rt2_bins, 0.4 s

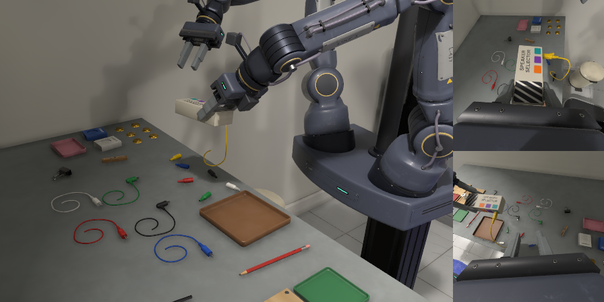R 480 -259 292, 61 39 -69, 52 -85 -2, 34. L 526 -13 242, 31 -62 -71, -94 -29 -16, 56. Camera 907 757 553, -43 -80 -42, -88 47 2

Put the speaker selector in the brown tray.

0 128 128 128 128 128 128 177 120 175 121 124 143 75 149
